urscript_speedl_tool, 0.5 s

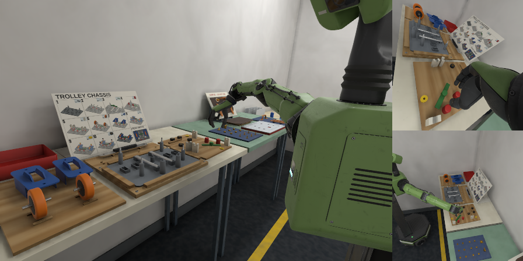R 132 263 1112, -2 100 -5, -99 -3 -12, 35, tips 15 22 125, 23 72 125, 7 72 125, -10 40 66. Base. Camera 383, 2 26 97, 100 -6 0

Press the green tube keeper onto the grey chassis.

speedl(in_tool([0.015, 0.042, 0.018, 0.03, 0.00, -0.11]), a=5)
rq_move(161)
set_thumb([0.000, 0.000, 0.000])
set_index([0.000, 0.000, 0.000])
set_middle([0.000, 0.000, 0.000])
set_ring([0.000, 0.000, 0.000])
set_base([0.000, 0.000, 0.004])
